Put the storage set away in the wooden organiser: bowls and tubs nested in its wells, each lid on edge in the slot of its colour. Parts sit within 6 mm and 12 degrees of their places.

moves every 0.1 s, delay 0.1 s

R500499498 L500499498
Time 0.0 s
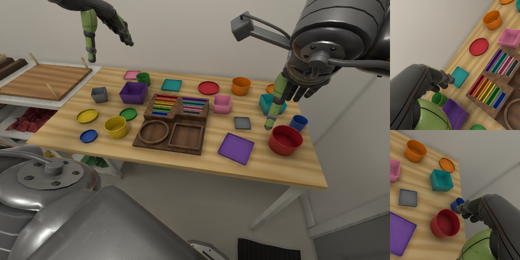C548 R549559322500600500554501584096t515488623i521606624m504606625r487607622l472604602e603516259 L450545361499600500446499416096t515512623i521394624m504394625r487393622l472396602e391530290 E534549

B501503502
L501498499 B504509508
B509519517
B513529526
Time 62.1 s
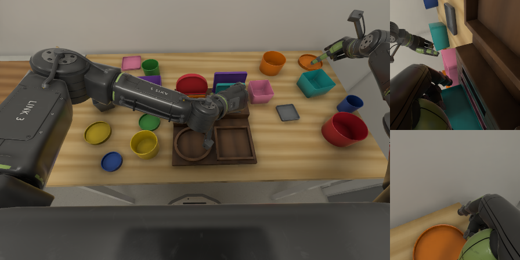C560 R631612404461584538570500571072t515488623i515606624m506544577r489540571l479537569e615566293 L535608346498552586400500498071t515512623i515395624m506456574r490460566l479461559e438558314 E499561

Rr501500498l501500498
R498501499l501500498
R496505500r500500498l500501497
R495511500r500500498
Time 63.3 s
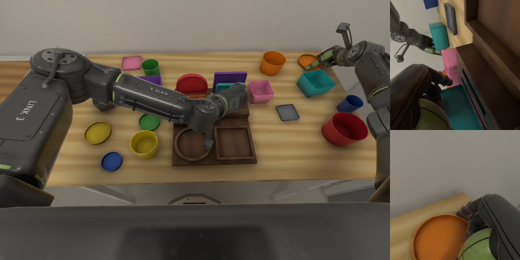C560 R629621405461584538570500571065t516492624i515600625m506544574r490540566l479539559e611570296 L535608346498552586400500498071t515512623i515395624m506456574r490460566l479461559e439558314 E499561

Rt499516502i500485502m500500497r500500497l500500497
Rm500500497
Rm500500497r500500497l501500498
Rm500500497r500500497l501501498
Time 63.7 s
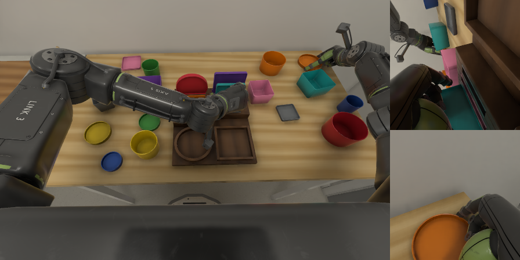C560 R629621405461584538570500571063t515493624i515599625m506544571r490540563l479539557e611570296 L535608346498552586400500498071t515512623i515395624m506456574r490460566l479461559e439558314 E499561

R497498497m500500497l501501498
Rm500500497r500500497l500500498
hold
Rm500500497r500500497l500500498
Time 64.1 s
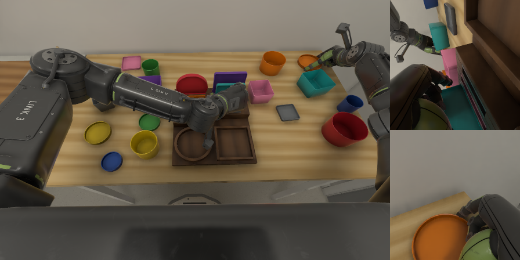C560 R629621405461584538570500571063t515493624i515599625m506544567r491540560l479540554e611570295 L535608346498552586400500498071t515512623i515395624m506456574r490460566l479461559e439558314 E499561

hold
R498497498m500500497r499501498l500501498 L499498498
R498490497 L498494493
R495481495500497498500 L495489487499499499500t500499500i500501500
R487468489498492495500t501515502m500501499r500501499l500501499e518487487 L483484479494497496500t500495502i500506502m500500499r500500499l500499499e486491499
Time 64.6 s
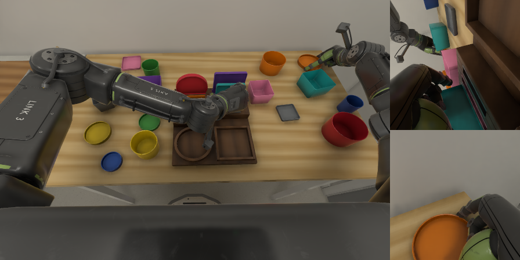C560 R629620405461584538570500571063t515493624i515599625m506544564r490541557l479541552e612570294 L535607345498552586400500498071t515512623i515395624m506456574r490460566l479461559e438557313 E499561

R478460482496486491500e522482483 L469484475488495494500t500498500i500501500m500500501r499500500l500499500e471490497
R469457476494481488500 L454489480483493492500t500501500i500499500e455492489
R463459473493477486500r500502499 L444497486479492491500m500500501r500500501l500500501e441493481
R460462471493475485500 L438501490477491490500t500501500e435492472
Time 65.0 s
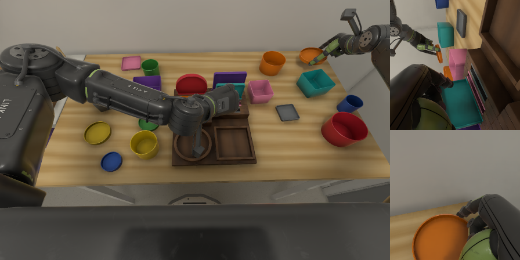C560 R621606398466590527555496583063t515493624i515599625m506545563r490541556l478542551e621563287 L523602336497565576401507490066t515509624i516399625m506456574r490460566l479461559e426554311 E499561

R459464471494475484500 L438502491476491490500e437488465
R455467471495475483500 L439502491476491490500
R452471472497474483500 L439503491476491491500
R448474473500474483500e503489497 L439503492476491491500
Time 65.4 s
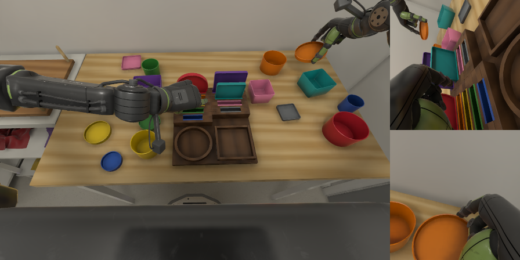C560 R605590385483598509521494598063t515493624i515599625m506545563r490543556l478542551e627557282 L497604331500587549405515474069t515510624i515396624m506456575r490460566l478461560e398549296 E499561

R446478475502475484500e501490501 L440503492477491490500e461475451
R450483478504479486500 L446502493480492491500e472476456
R455488481505481487500 L453502494482493492500e478489461
R456489482505482488500 L455502495482493493500e481507462
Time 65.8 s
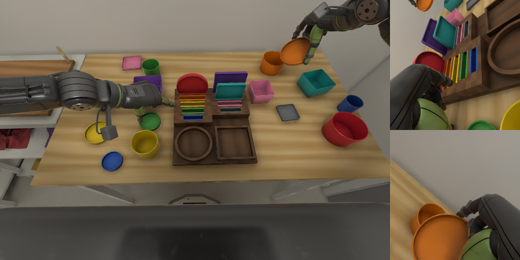C560 R585582375503599510484490598063t515493624i515599625m506545563r490543556l478542551e628553282 L472606326509598520411517457069t515510624i515396624m506456575r490460566l478461560e382540274 E499561

R452489481506480487500 L450504493480493492500e482518462
R446490479507478486500 L445505491479493491500
R443488477508477485500 L441503491478492490500
R442489476508477485500 L441504491477492490500
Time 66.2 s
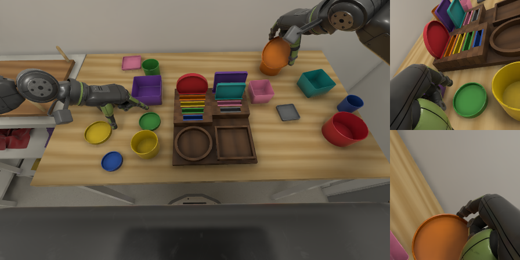C560 R565578367518595524454487588063t515493624i515599625m506545563r490543556l478542551e625553286 L451608323520598494419513443069t515510624i515396624m506456575r490460566l478461560e375545257 E499561

R443489477508477485500 L445504491478492491500
R444492477508476485500 L452504493481493492500
R445496477510476485500e477495525 L465503495487495494500
R448501477511476487500 L479501496492498497500
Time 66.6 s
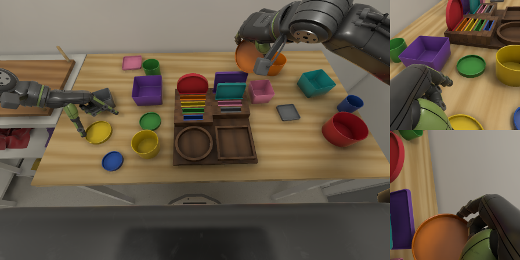C560 R541573357527586544424491565063t515493624i515599625m506545563r490543556l478542551e617552297 L428610318536588467428504431069t515510624i515396624m506456575r490460566l478461560e373546250 E499561

R451508478512475489500 L492499497496499499500
R454515480514475490500
R459524483515476493500 L502499499500500501500
R463531485515476495500
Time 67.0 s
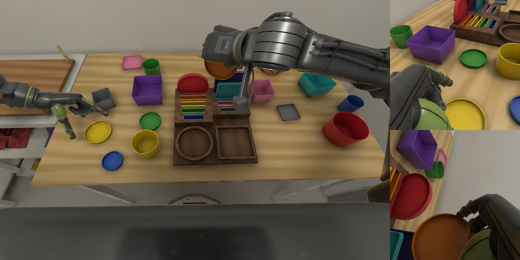C560 R519576349521570568405497532063t515493624i515599625m506545563r490543556l478542551e607553305 L423610317540584462430501429069t515510624i515396624m506456575r490460566l478461560e374547250 E499561

R468536489514477497500
R474536494512481498500
R484529500508488499500
R494519504e499510497
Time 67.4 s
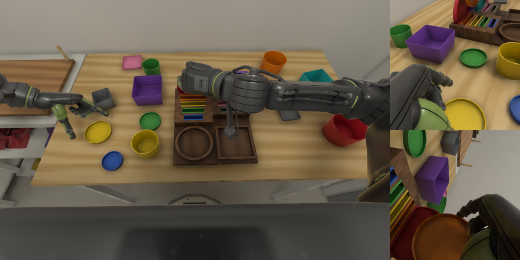C560 R503590344499554584400499500063t515494624i515599625m506545563r490543556l478542551e604565304 L423610317539584462429501429069t515510624i515396624m506456575r490460566l478461560e374547250 E499561

R499509503501499500500
hold
hold
hold
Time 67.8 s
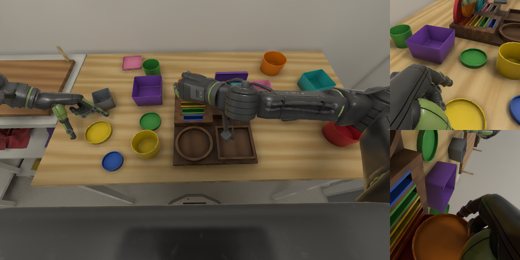C560 R501595346496551586400500495063t515494624i515599625m506545563r490543556l478542551e603569303 L423611317539584462429501429069t515510624i515396624m506456575r490460566l478461560e374547250 E499561

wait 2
R502499500
R504499500 L502499500
hold
L502499499
hold
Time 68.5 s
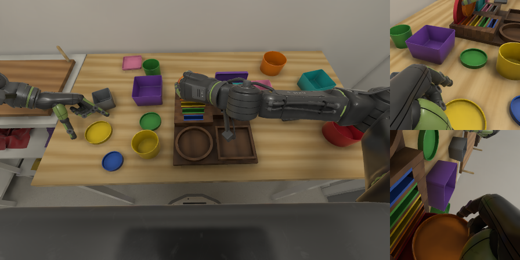C560 R502595346496551586400500496063t515494624i515599625m506545563r490543556l478542551e604568303 L423611317539584462429501429069t515510624i515396624m506456575r490460566l478461560e374547250 E499561

hold
R500500499501499500500t500519502i501482502
R500502497506499500500t500523502i501477502
R501505496510499500500t500524502
R501506495512499501500
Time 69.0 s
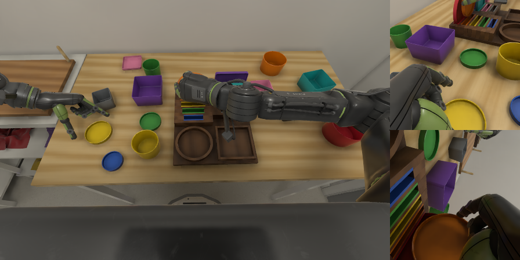C560 R502596346495548588400500495063t515494624i515599625m506545563r490543556l478542551e604570302 L423611317539584462429501429069t515510624i515396624m506456575r490460566l478461560e374547250 E499561

R500505495512499501500
R500505495511499500500i501477502
R500505495508500500500t501523502
R501505496
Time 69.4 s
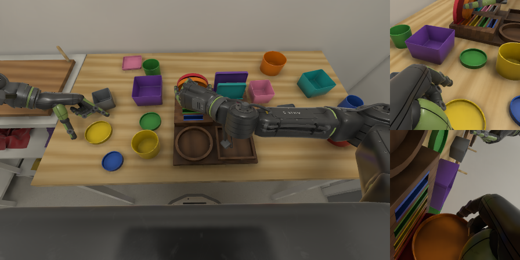C560 R501598345494532594400500493063t515494624i515599625m506545563r490543556l478542551e605578298 L423611317539584462429501429069t515510624i515396624m506456575r490460566l478461560e374547250 E499561

R501503496
R501501495
R501500494
R501501496
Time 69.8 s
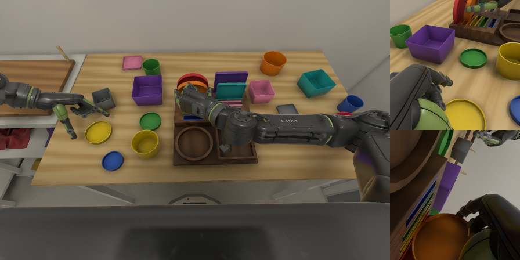C560 R501599343494529595400500494063t515494624i516599625m506545563r490543556l478542551e605581296 L423611317539584462430501429069t515510624i515396624m506456575r490460566l478461560e374547250 E499561

R501502500499500500500
R501502502497500500500
R501501503496500500500
R501502503495500500500
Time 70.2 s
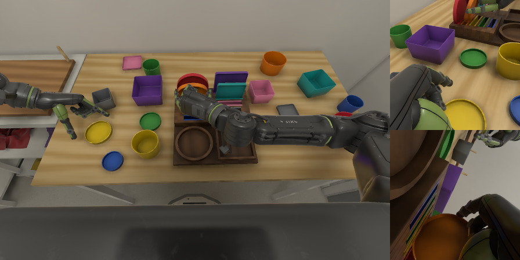C560 R501601343494531595400500494063t515494624i516599625m506545563r490543556l478542551e605581296 L423611317539584462429501429069t515510624i515396624m506456575r490460566l478461560e374547250 E499561

R501503503494500500500
R501502503493500500500
R501503503493499500500
R501503503493499500500
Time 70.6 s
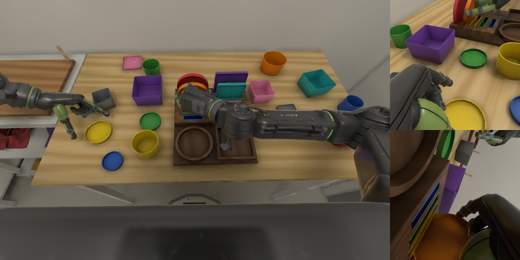C560 R501602344494539592400500494063t515494624i515599625m506545563r490543556l478542551e604578298 L423611317539584462429501429069t515510624i515396624m506456575r490460566l478461560e374547250 E499561

R501503503493500500500e499490506
R501503503493500500500
R501502503494500500500t501517502i500483502
R501501501496500500500t501506501i500494501
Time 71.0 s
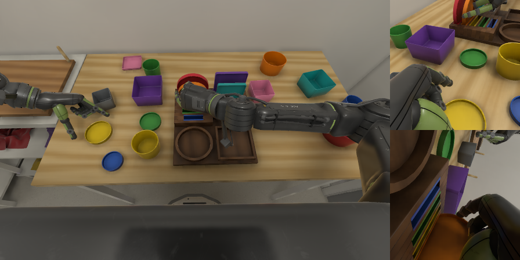C560 R501605346494549587400500493063t515494624i515599625m506545563r490543556l478542551e604574300 L423611317539584462429501429069t515510624i515396624m506456575r490460566l478461560e374547250 E499561

Rt500499500i500501500
Rt499497500i500503500
Rt499496499i500504499
Rt500495499i500506499m500499505r500498504l500499504
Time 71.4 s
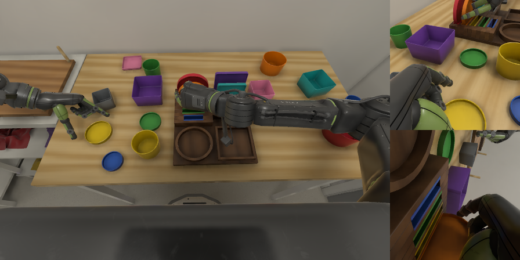C560 R501605346494552585400500493067t515492624i515601625m506545563r490543556l478542551e604573301 L423611317539584462429501429069t515510624i515396624m506456575r490460566l478461560e374547250 E499561

Rt500497499i500503499m500499506r500499504l500499503
Rm500500506r500498507l501498506
Rm500500506l500499503
Rm500500505r500500504l500500503
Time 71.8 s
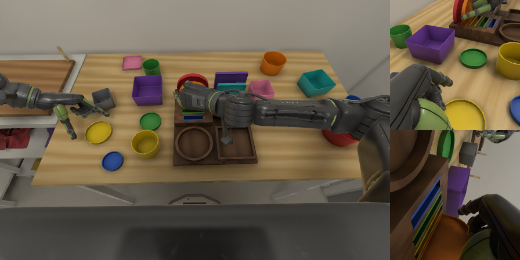C560 R501605346494552585400500493072t515488623i515606623m506544568r490541560l478540554e604573301 L423611317539584462429501429069t515510624i515396624m506456575r490460566l478461560e374547250 E499561

Rm500499504r500500502l500500502
Rr500500502
Rm500500501
Rr500500502l501500501
hold
Rl500500501
hold
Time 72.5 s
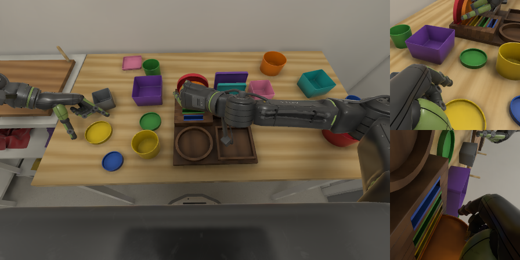C560 R501605346494552585400500493072t515488623i515606624m506544574r490541566l478539559e604573301 L423611317539584462429501429069t515510624i515396624m506456575r490460566l478461560e374547250 E499561

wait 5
L501503499
L502508499
L502515499500501501500
L502519498
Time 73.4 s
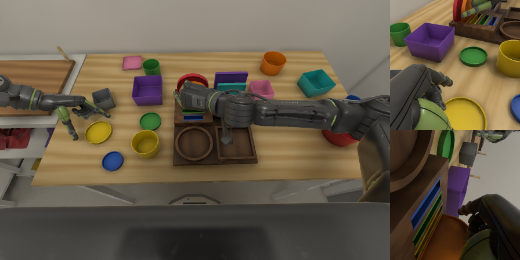C560 R501605346494552585400500493072t515488623i515606624m506544574r490541566l478539559e604573301 L423613317539584462429501429069t515510624i515396624m506456575r490460566l478461560e374547251 E499561

L502516499
L501511499t500495501i500505501
L500506499500500500500t500489501i500512501
Lt500487500i500512500
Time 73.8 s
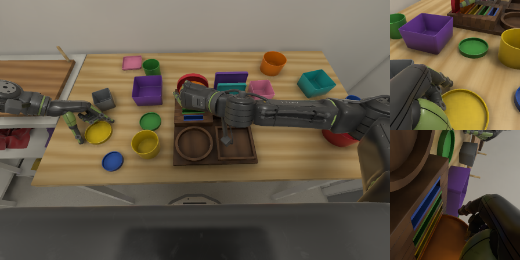C560 R501605346494552585400500493072t515488623i515606624m506544574r490541566l478539559e604573300 L423620317538584461429500430064t515508624i516400626m506456575r490460566l478461560e374549253 E499561

L501499499t500489500
Lt500500501i500498500
Lt500496501i500504502m500500498r500500498l500500498
Lt500492502i500510503m500500497r500500497l501500497
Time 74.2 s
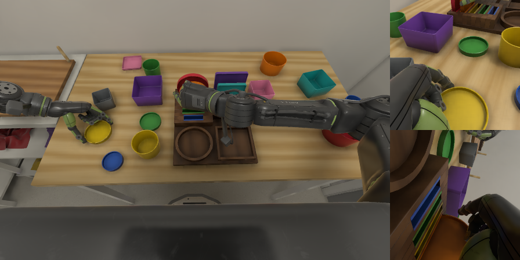C560 R501605346494552585400500493072t515488623i515606624m506544574r490541566l478539559e604573301 L423621317538584461429500430056t515502625i515404625m506456575r490460566l478461560e374549253 E499561

R501498498 L502498499t500490501i500512502m500500497
R501494493500501500500 L503491499t500489501i500512501m500500497r500500497l501499497
R503487488499502501500 L506483500503501501500i500511501m500500497r500500497
R508477485494508502500 L519477502510504504500m500500497l500500498
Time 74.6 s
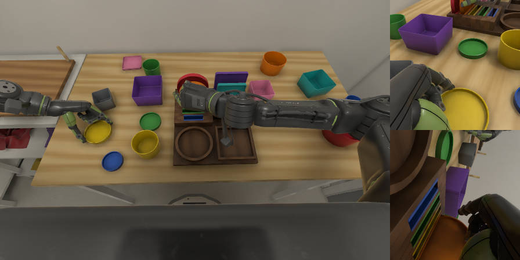C560 R502604344495552585400500494072t515488623i515606624m506544574r490541566l478539559e604573300 L424618317538584462429500430055t515501625i515407626m506456571r490460563l479460556e374549253 E499561

R515470486488514502500 L533474503516506507500m500500497r500500497l500500498
R520471493484519503500 L543477505522508510500m500500497l500500498
R524475502482522504500e498478510 L548482506525509511500e501493505
R530479507480523505500 L551486506526510511500m500500497r500499497l500499498
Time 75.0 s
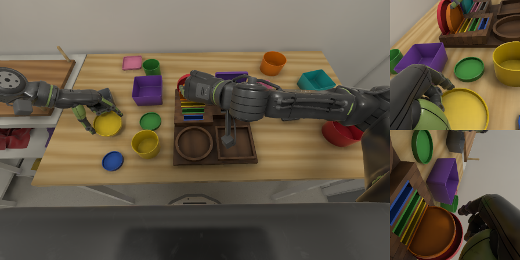C560 R509593341510567573401497516072t515488623i515606624m506544574r490541566l478539559e604568303 L438610320524595482421509439055t515501625i515406626m506456567r490460559l479460554e374547251 E499561

R536481508481522506500 L550487506526510510500
R542484507483521507500 L548488505525509510500m500500497l500499498
R546487506484520508500 L544488505524509510500
R550489506485520509500 L543490504523509509500m500499498r499499499l500499499
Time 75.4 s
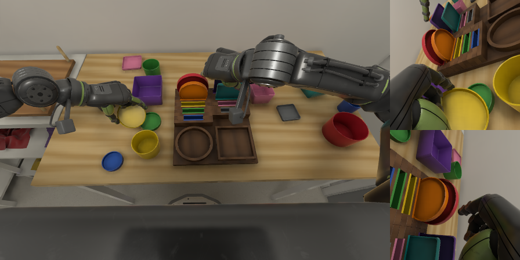C560 R525587343522586547412497547072t515488623i515606624m506544574r490541566l478539559e609560302 L458604325509598516412515456055t515501625i515406626m506456564r490459557l478459552e375544258 E499561

R552491506486520510500 L542491505523509509500
R553492507487521511500 L543491506524508510500
R553492507487522513500 L545490507525509510500r500498499e524517542
R552491507487522514500 L547489508527509511500
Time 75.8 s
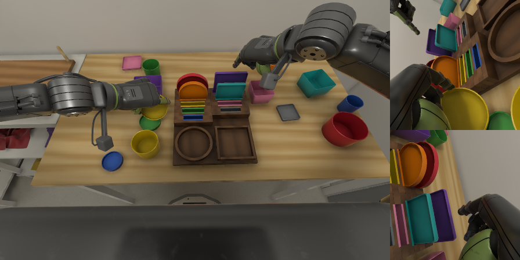C560 R547583346518596520431498572072t515488623i515606624m506544574r490541566l478539559e621556290 L476600329500588548405514473055t515501625i515406626m506455562r490458556l478458551e381546273 E499561

R548492506489521514500 L548489508527509511500
R539494504491517512500 L547491509526510510500
R525496502494512508500 L542496511525509510500
R513497501497507505500 L532503511520507508500
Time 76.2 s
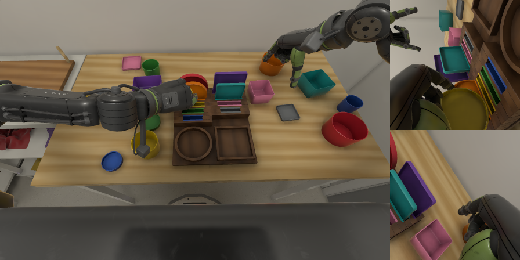C560 R565581348502600501454500589072t515488623i515606624m506544574r490541566l478539559e630554278 L496596334497563577401505491055t515501625i515406626m506455562r490457556l478458551e395554292 E499561

L518509509512505504500
L506510506505502502500
L501505502
hold
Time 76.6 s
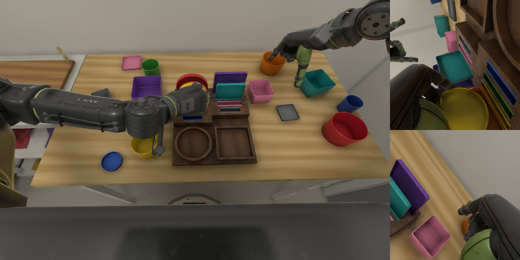C560 R567581349499600499458500591072t515488623i515606624m506544574r490541566l478539559e631553276 L503599338497551586400500497055t515501625i515406626m506455562r490457556l478458551e405561299 E499561

L499499499
hold
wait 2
R497499499 L497499499
hold
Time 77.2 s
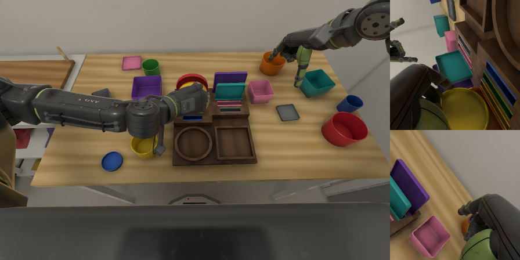C560 R567581349499600499458500591072t515488623i515606624m506544574r490541566l478539559e631553276 L503599338497551586400500497055t515501625i515406626m506455562r490457556l478458551e405561299 E499561

hold
hold
L499500499502500500500t499485501i501515501
L499503498507500500500t500481501i502519501e500509498
L499506497512500500500
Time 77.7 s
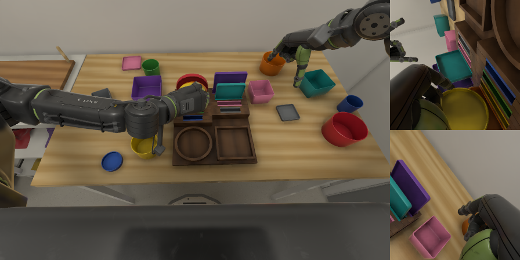C560 R566581349499600499458500591072t515488623i515606624m506544574r490541566l478539559e631553276 L503599338497549587400500497055t514501625i515407626m506455562r490457556l478458551e405562298 E499561

L500507496513501500500t501480501i501519501
L500507496512500500500
L499506496508500500500
L500504496
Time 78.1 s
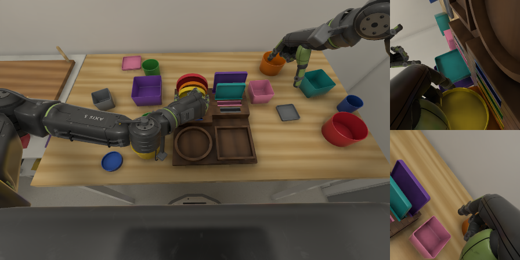C560 R566581349500600499458500591072t515488623i515606624m506544574r490541566l478539559e631553276 L503601337497534594400500497054t514501625i516407627m506455562r490457556l478458551e405569297 E499561

L499502496501500500500
L499501495
L499501495
L499501496
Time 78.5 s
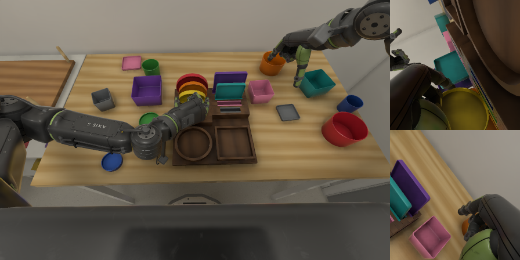C560 R566581349499600499458500591072t515488623i515606624m506544574r490541566l478539559e631553276 L503603336497531595400500497054t514501625i516407626m506455562r490457556l478458551e405572295 E499561

L499502499
L499502502497500499500t502481501i500519501
L499502503495500499500
L499502503494500500500
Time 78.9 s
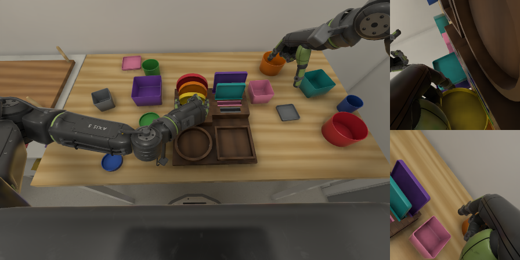C560 R566581349499600499458500591072t515488623i515606624m506544574r490541566l478539559e631553276 L503604336497533594400501497054t514501625i516407626m506455562r490457556l478458551e405572295 E499561

L499503502493500500500
L499503502493500500500e500491504
L499503502493500500500
L499503502493500499500
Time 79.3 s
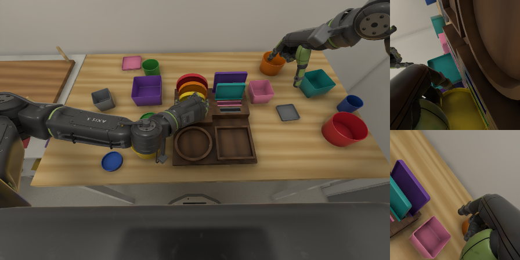C560 R566581349499600499458500591072t515488623i515606624m506544574r490541566l478539559e631553276 L503606337497542591400500497054t515501625i515407627m506455562r490457556l478458551e405569296 E499561

L499503503493500499500
L499503503493500500500t501482501i501517501
L499501501495500500500t500492501i500508501
Lt500501500i500499500
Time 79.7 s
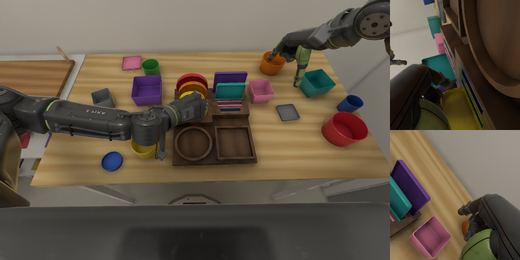C560 R566581349500600499458500591072t515488623i515606624m506544574r490541566l478539559e631553276 L503608338498551586400501497055t515501625i515407626m506455562r490457556l478458551e405566297 E499561

L499499499t500503500i500497500
Lt500503500i500497500
hold
Lt500502500i500498500m500501503r500501502l500501501
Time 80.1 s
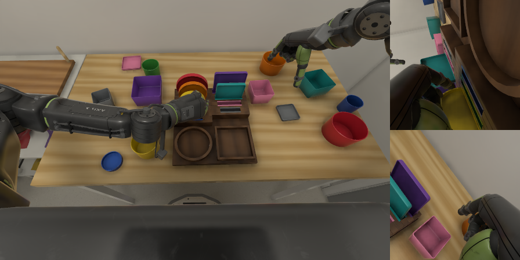C560 R566581349499600499458500591072t515488623i515606624m506544574r490541566l478539559e631553276 L503608338498553585400501497059t515504625i515403626m506455562r490457556l478458551e405566298 E499561

Lt500502499i500497499m500501507r500504503l501503503
Lt500502499i500497499m500501509r500502506l500501504
Lm500500506r500501504l500501503
Lt500502500m500500504r500500503l500500502
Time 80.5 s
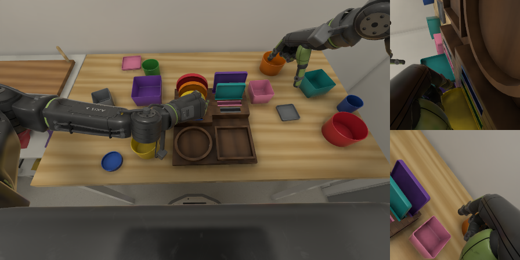C560 R566581349500600499458500591072t515488623i515606624m506544574r490541566l478539559e631553276 L503608338498553585400501497061t515506625i515403626m506456569r490460559l478460553e405566298 E499561

Li500496499r500500502l500500502
L499495495499500500500m500500502r500500502
L499490489499499500500m500500502r500500504l501501504
L494478487495494499500r500500502
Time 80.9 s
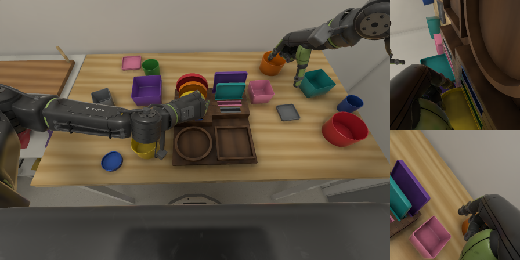C560 R566581349500600499458500591072t515488623i515606624m506544574r490541566l478539559e631553276 L503607337498554584400501497065t515508624i515400625m506456573r490460563l478460556e405565298 E499561

L488465489489489498500r500500502e501473507
L481460499485484496500r500500501e497466505
L477464512482480495500e494466502
L473471522480478493500
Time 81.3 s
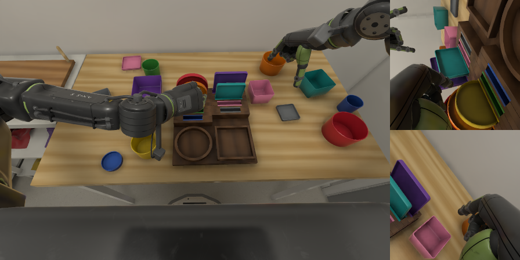C560 R566581349499600499458500591072t515488623i515606624m506544574r490541566l478539559e631553276 L498596334488565575402502482065t515508624i515399625m506456574r490460565l479461559e404556300 E499561

L470479527480478491500
L467488530482479488500
L465495534483479487500
L464502537484479485500
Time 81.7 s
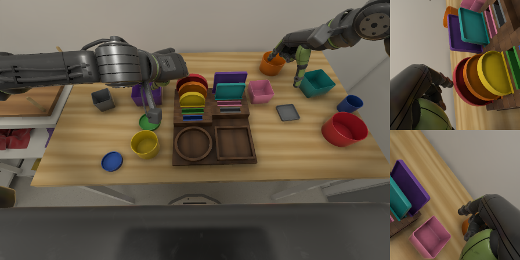C560 R566581349499600499458500591072t515488623i515606624m506544574r490541566l478539559e631553276 L485588345478585548413505451065t515508624i515399625m506456574r490460566l479461559e399548296 E499561

L464507538485479484500
L463511539486479484500
L462512540486478484500e494505494
Re500497501 L462512540487479483500
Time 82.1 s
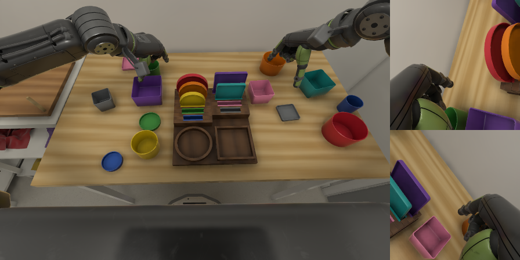C560 R566581349500600499458500591072t515488623i515606624m506544574r490541566l478539559e631553276 L470592360489597520434508425065t515508624i515399625m506456574r490460566l479461559e394550292 E499561

L462512540488479482500
L463514539490479482500
L463516540491478482500
L464518540493478481500
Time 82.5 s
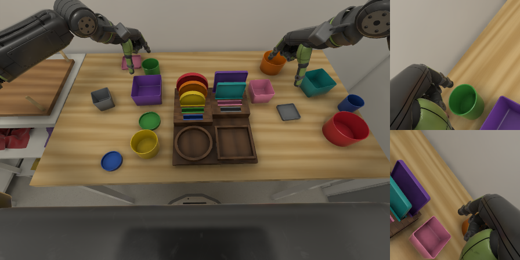C560 R566580348500600499458500591072t515488623i515606624m506544574r490541566l478539559e631552276 L455597377512599502463506407065t515508624i515399625m506456574r490460566l479461559e395553291 E499561

L465518539495478480500
L467519537496479480500
L470518534498481481500
L478514526499485486500
